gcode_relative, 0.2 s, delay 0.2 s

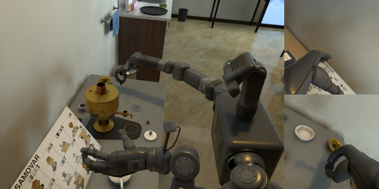R 634 -614 101, 0 0 -100, 95 -31 0, 20, tips 15 29 124, 24 63 125, 6 65 125, -10 42 56, -22 42 51. L 492 241 465, 73 -64 -24, -66 -75 -1, 96, tips 15 12 123, 21 -106 124, 4 -106 125, -13 -107 122, -28 -104 102. Base. Camera 362 611 921, 8 -80 -60, -99 -14 6

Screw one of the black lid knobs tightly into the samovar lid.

T1 G91 G1 X1.9 Y26.8 Z33.3 A-0.1 B0.0 C4.5 S4.6
